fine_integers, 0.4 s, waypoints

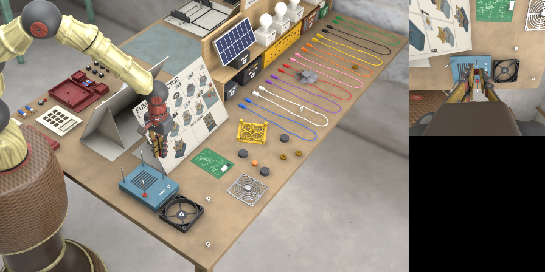R 503 -273 985, 0 0 -100, 31 -95 0, 12. Base. Camera -102 -1406 2323, 41 58 -70, 82 -58 0
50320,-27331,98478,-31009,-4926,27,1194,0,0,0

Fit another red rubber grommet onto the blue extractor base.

50386,-27477,91031,-31017,-4927,23,14,-4,1,0
